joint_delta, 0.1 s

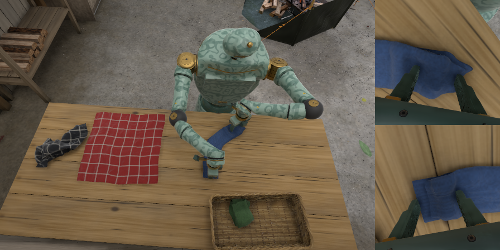R joints 91 9 -62 63 110 -131 3, 648 -79 803, 0 0 -100, -100 -1 0, 60. L joints 121 24 -107 132 116 -87 163, 376 69 803, 1 0 -100, -53 85 -1, 58. Torso joints 158. Base. Camera 978 -192 1900, -48 -2 -88, -6 100 1

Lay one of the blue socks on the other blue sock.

R520502498503526483517503 L528509515508539494489504 B500500500
